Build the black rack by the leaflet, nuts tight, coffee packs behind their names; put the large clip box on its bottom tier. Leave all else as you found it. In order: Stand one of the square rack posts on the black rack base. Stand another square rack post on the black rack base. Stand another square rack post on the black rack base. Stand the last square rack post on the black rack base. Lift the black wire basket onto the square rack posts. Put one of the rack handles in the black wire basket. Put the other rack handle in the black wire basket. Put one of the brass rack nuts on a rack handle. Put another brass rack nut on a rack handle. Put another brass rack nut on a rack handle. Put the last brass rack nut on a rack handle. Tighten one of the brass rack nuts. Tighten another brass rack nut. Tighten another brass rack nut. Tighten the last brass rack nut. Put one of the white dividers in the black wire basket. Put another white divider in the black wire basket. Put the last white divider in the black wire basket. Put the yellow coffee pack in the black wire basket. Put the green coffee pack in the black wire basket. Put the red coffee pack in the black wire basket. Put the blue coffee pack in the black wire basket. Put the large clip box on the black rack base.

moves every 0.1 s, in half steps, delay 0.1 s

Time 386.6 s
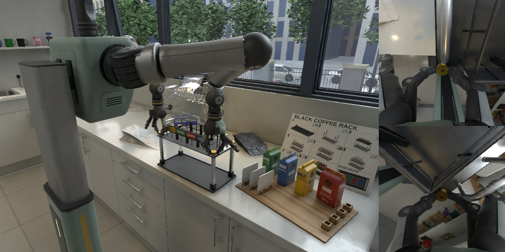C519 R523614482500600500599500515018t500481644i523594636m500517646r477596635e541508420 L459614543502600499569498427018t500520644i523407636m500484645r477404635e414505591

R496498498500598500500t500509497i500496502m500486495r500494504 L498498500498606500500i500507504r500504503e505478493
R496498498500606498500t500508497i500494504m500487495r500496503 L498498500498614500500i500507504m500517493
R498498500500584498500t500504499i500498501m500493498r500501500 L498498500498590500500t500494498i500501501m500509497
R498498500500540500500t500501500i500503498m500499500r500504497 L496498498500544500500t500501500i500496498m500501500r500499499
R498498500500484500500t500499500m500501500r500503498e500496504 L496498498500484498500m500499500
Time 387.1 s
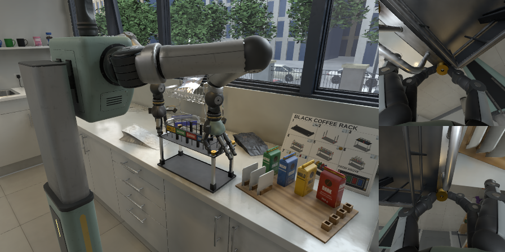C519 R523614482500600500584500446018t500481644i523588641m500517646r477588640e541510419 L459614543500600498498498400018t500519644i523415642m500484646r477410639e416501589

R498498498500432500500i500503498 L496500498500428498500t500501500
R498498500500402500500t500499500m500501500e501490506 L496500498500394500500t500501500m500500499e493518509
R496498500500394500500m500501500 L498500500500384500500t500502500
R496498500500418500500t500505499i500511492m500494499r500511491 L500498500502412500500t500496499i500488491m500505499r500486489
R498500498500460500500t500510497i500505496m500486495r500507494 L496500500500458500500t500491497i500493495m500512496r500488491
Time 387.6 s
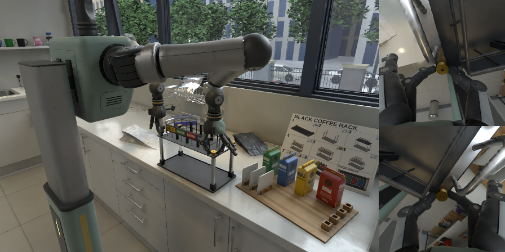C519 R523614483500600500600500498023t500479645i523591638m500520646r477592638e541509419 L459614543502600498554497416022t500522644i523411639m500482645r477413641e414504591

R498498498t500513495i500500499m500480492r500502498 Lt500487496i500501501m500518494r500493495
Rm500482493r500496503 Lr500501501
R496498498500526500500t500511496i500497502m500484494r500496503 L498498500500526500500i500507505r500504503
R496498498500570500500t500509497i500499500r500498502e500500504 L498498500500574500500t500488496i500507504r500505503
R496498498500600500500m500485495r500499501 L498498498500608500500i500506504r500504503
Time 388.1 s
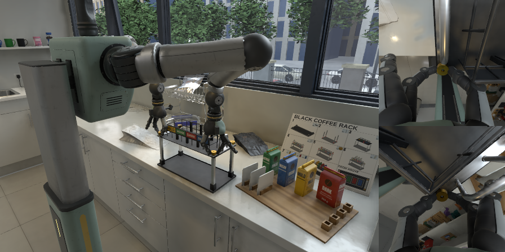C519 R523614482500600501600500508018t500482644i523589640m500518646r477591639e541509419 L459614543502600498563498422018t500520644i523409638m500485645r477406637e414505591

R498498500500606500500i500501499 L498498498500616500500i500506504e511476489
R498498500500582500500t500505499i500502499m500492498 L498498498500590500500t500494498i500501501m500509497r500499500
R498496498500538498500t500501500m500501500 L496498498500542500500t500501500i500497498m500501500r500499499
R498498498500486498500t500500499 L496498498498484500500m500500499
R496498500500432500500t500500499m500501500e501490506 L496498498500426498500t500502500m500500499
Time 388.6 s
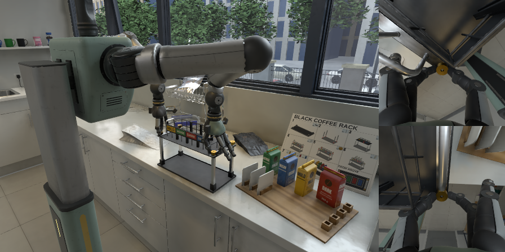C519 R523614482500600500579500438020t500480645i523586642m500518646r477589640e541510419 L459614543500600498487498401019t500520644i523414642m500483646r477410639e416500589

R496498500500402500500t500500499m500501499 L496500498500392498500m500500499
R498498500500394500500t500498500i500501499m500501500r500502499 L496500500500384500500t500502500
R498498498500416500500t500497500m500502500 L498500500500410500500t500502500m500499500e496516504
R498498500500460500500 L500498500502458500500t500502500
L498498500
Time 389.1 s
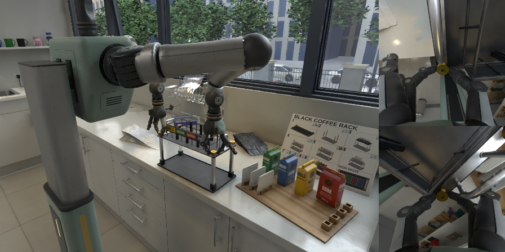C519 R523614482500600501600500505024t500479644i523587641m500521646r477589640e541509419 L459614543501600498561498421023t500522644i523411640m500482645r477413641e414505591

Ri500507496r500505496 Li500494496m500497501r500492494
Ri500512492m500501500r500508494 L496500500500500500500i500491493r500493495
Rt500499500i500510493r500508494 Li500490492m500497501r500487490
Ri500512491r500508494 Li500492493
Rt500502500i500511491m500497500r500506495 Lt500498500i500493495m500503500r500489491
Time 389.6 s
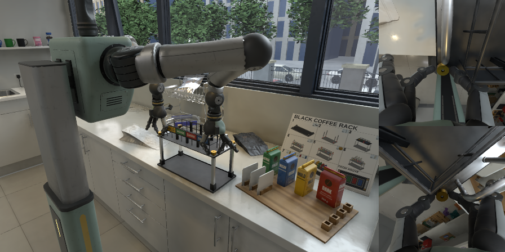C519 R523614482500600501599500515027t500477644i523590639m500522646r477595635e541509419 L459614543502600499569498427027t500524644i523405636m500479646r477410639e414505591

Rt500501500m500498500 Lt500496500
Rt500505499i500504496m500492498r500501499
Rt500501500i500502498m500499500r500502498 Lt500500501
Rm500498500r500501499 Lt500496499i500502502m500507498r500500499
Rt500504499i500498502m500492498r500499501 Lt500492497i500506505m500513495r500503503
